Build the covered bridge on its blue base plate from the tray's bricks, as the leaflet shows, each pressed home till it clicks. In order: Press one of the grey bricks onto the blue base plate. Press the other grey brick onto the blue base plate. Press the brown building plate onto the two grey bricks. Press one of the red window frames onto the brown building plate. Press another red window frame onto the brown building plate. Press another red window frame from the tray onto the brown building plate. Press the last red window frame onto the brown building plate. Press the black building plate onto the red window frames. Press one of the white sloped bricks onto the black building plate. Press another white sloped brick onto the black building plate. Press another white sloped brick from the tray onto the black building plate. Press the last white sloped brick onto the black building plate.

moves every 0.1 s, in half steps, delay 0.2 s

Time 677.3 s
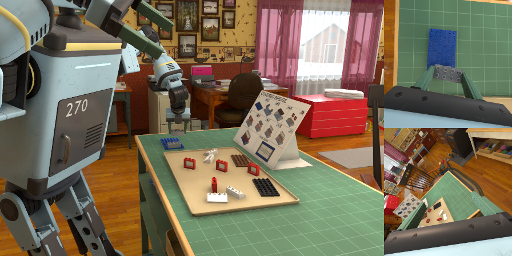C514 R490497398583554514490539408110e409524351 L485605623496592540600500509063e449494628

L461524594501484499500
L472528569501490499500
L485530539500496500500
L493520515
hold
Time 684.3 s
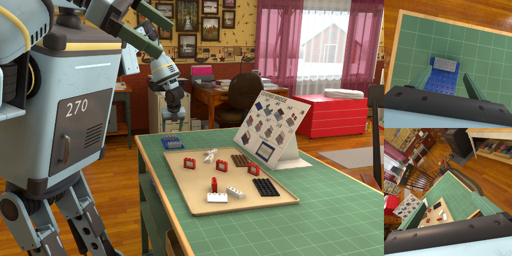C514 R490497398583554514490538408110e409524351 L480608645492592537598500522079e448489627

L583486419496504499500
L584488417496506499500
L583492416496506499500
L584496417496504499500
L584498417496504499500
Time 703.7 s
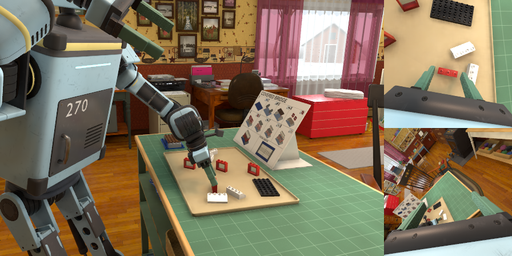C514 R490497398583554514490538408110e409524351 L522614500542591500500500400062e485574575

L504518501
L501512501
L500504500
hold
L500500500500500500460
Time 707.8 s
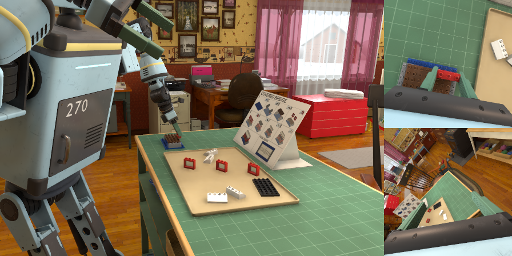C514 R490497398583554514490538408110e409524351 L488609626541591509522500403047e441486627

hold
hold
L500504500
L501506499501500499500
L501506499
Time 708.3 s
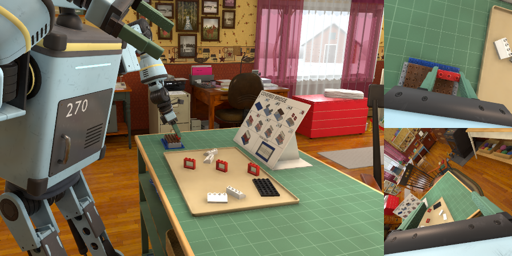C514 R490497398583554514490538408110e409524351 L488610627541591509522500403047e441487627

L499506499
hold
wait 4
L501500501
L503502500
L501502501
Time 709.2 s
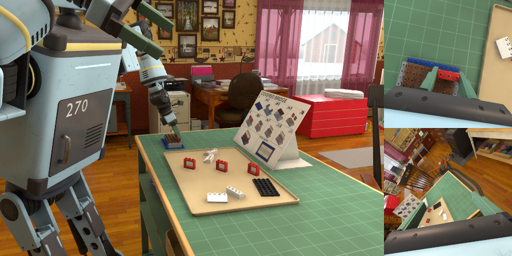C514 R490497398583554514490538408110e409524351 L488612626542590510522500403047e442488628

hold
L499502499
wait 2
L501502499
hold
L500502500
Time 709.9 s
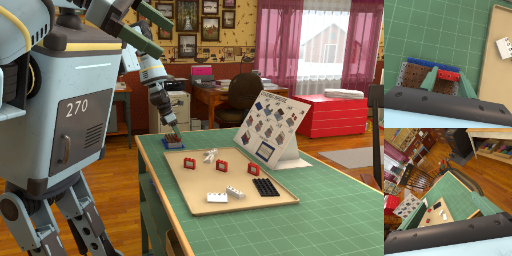C514 R490497398583554514490538408110e409524351 L488612626542590510522501403047e442488628

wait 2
L500506500
L500508500
L500510500499500501500
L500512500
L500512500
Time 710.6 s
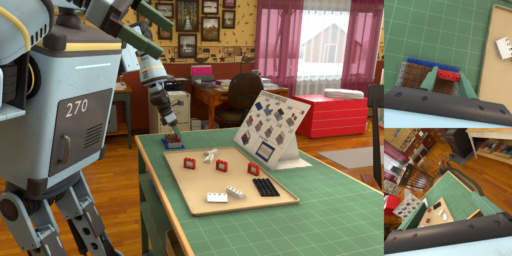C514 R490497398583554514490539408110e409524351 L488612626542590510522500403047e442488628

L500510500500500503500
L500512500
hold
hold
L500506500
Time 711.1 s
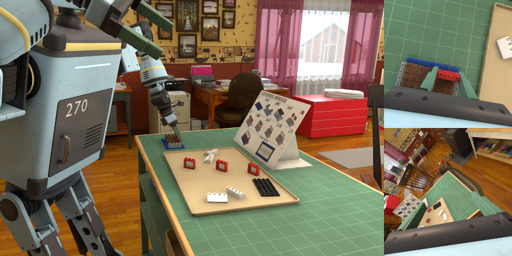C514 R490498398583554514490539408110e409524351 L488612626541591510522500403047e443489628

L500500500499500501513
L500498500
hold
hold
L500496500
L500480500
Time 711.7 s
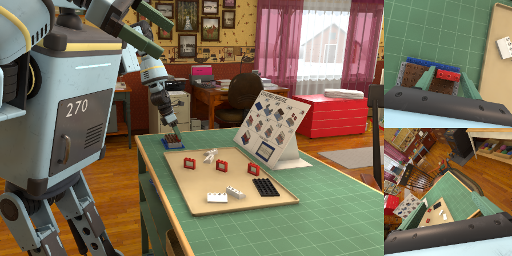C514 R490497398583554514490538408110e409524351 L488612626541591509523500403060e443488628

L501458501
L507434504
L520418512501500496500
L554418520506496480500
L583428522509490463503
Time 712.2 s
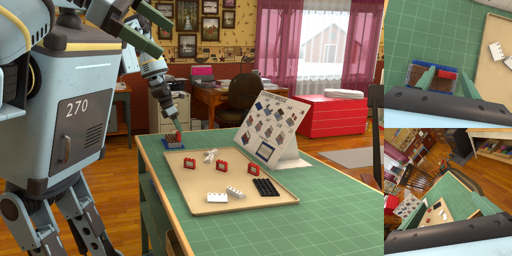C514 R490497398583554514490538408110e409524351 L489601627541591510523500403060e441480624

L602450495510486459500
L604470463510488465500
L596484432510488470500e548546518
L584492415510488473500e554564520
L570500406509488480500e558582522
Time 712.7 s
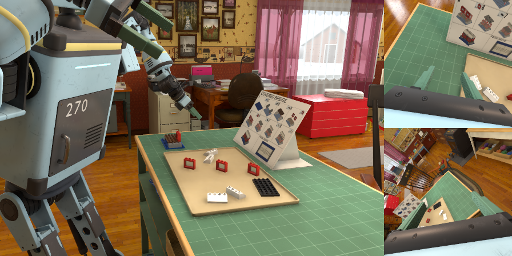C514 R490497398583554514490538408110e409524351 L514586625565573522532500405063e439478623

L563504402507488485500e556604523
L559504400506490489500e554630518
L555510399504490493500
L552510399501490496500
L551514400499490501500
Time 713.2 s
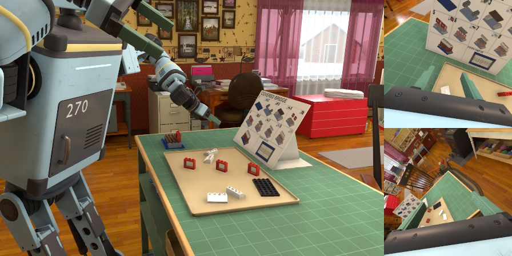C514 R490497398583554514490538408110e410524351 L532586598572560534543500410063e454503629

L551516397497490506500
L548520394494490508500
L546522393491490514500
L548526392488490517500
L548530392484492521500
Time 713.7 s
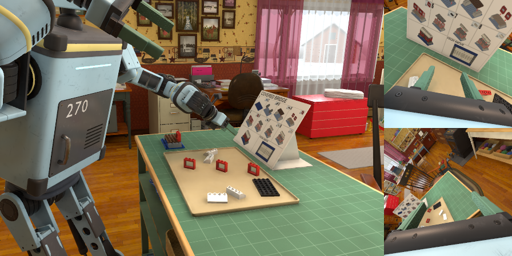C514 R490497398583554514490538408110e410524351 L546591570565565540552500415063e470548617

L546536393483492525500
L546542402481492527500
L545548409480492525500
L535546438487496515500
L523540469
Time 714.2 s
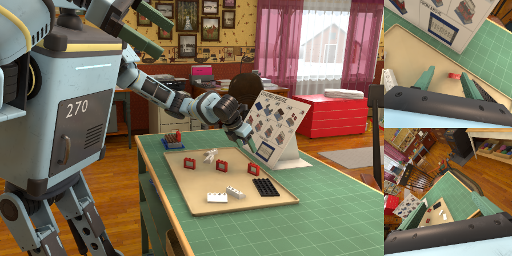C514 R490497398583554514490538408110e410524351 L561602538542585532560501420063e490566581

L511524492
L503508500499500499500
hold
hold
L501500501
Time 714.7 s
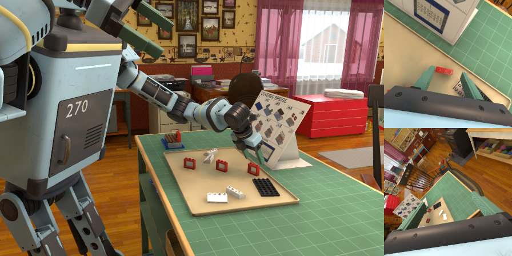C514 R490497398583554514490538408110e409524351 L564608534540587530560500420063e491567576

hold
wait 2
L497514506
L494526511
L497530511
L503524506
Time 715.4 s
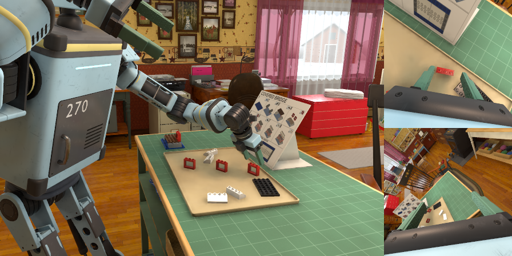C514 R490497398583554514490538408110e409524351 L563610535540587530560500420063e491567576

L503524503
L503524503
L504522504
L506518503
hold
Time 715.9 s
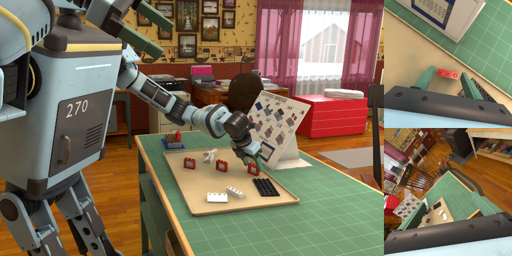C514 R490497398583554514490538408110e409524351 L564617537540587530560500420063e489569577

L500504500
hold
L500500500500500500460
L500500500500500500460
L500500500500500500460
L500500500500500500460
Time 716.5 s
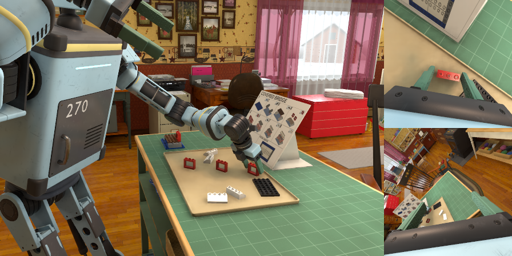C514 R490497398583554514490538408110e409524351 L564619537540587530560500420054e489570576

L500500500500500500490
L500500500500500500490
L500500500500500500490
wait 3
L499470501
L496438507501500499500
L487414530509506489500
L473408552516512479500
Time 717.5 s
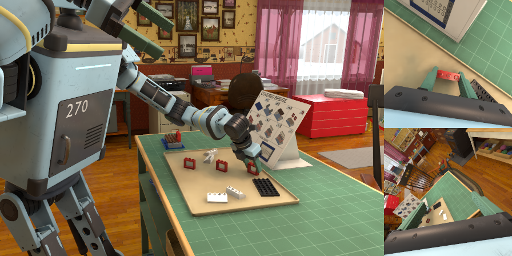C514 R490497398583554514490538408110e409524351 L564614537540586530560500420047e490568578

L462414573519516473500
L458426586519516471500
L455442594517516472500
L454452601514516475500
L452460603510514479500
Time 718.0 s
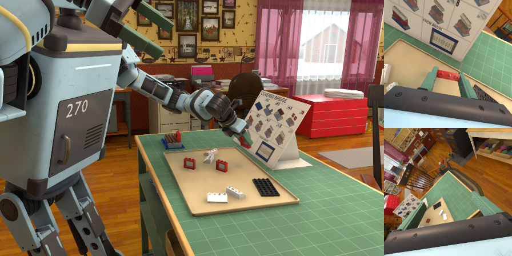C514 R490497398583554514490539408110e409524351 L555591555562570535549500413047e479557605

L451468598507514485500
L451476596506512489500
L452480594504512493500
L448484598501510496500e440328525
L444488603500510500500
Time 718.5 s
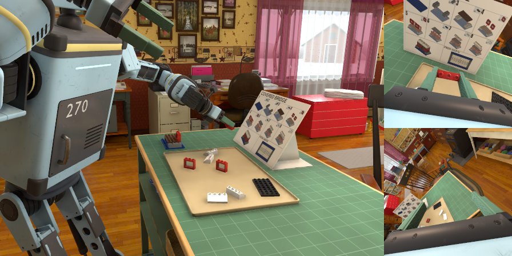C514 R490497398583554514490539408110e409524351 L543582580577556531538500408047e462530626

L439494604500508503500
L434500601499508507500
L428504598496506510500
L425508595496506516500
L420514590494506520500
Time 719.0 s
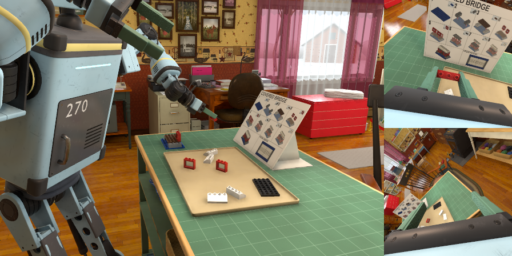C514 R490497398583554514490539408110e409524351 L527580607579556523528500404047e446489627

L416520588493504524500
L411528581493502530500
L407534577491502534500
L407544568491502534500
L412554558493502532500
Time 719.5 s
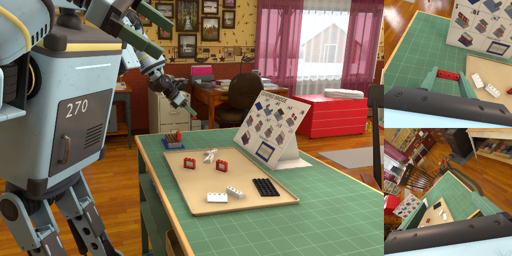C514 R490497398583554514490539408110e409524351 L504585632567573516524500403047e429477624

L436552540497502523500
L467544521498500510500
L489528508
hold
L500502500
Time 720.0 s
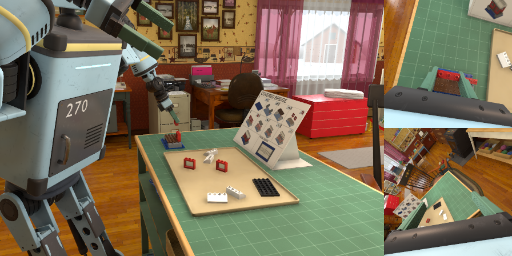C514 R490497398583554514490538408110e409524351 L484598646549587511522500403047e421483626

hold
L500500500
hold
hold
L499524501
L497546503503500500500
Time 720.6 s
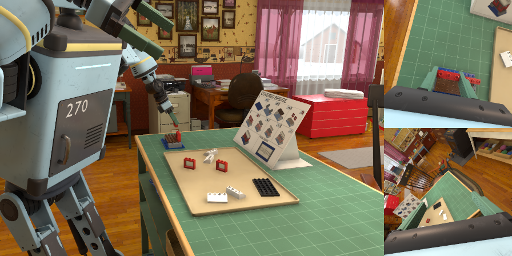C514 R490497398583554514490538408110e409524351 L484599646548587511522500403047e421484627

L500550503
L500542500
L500528500
L499514499
hold
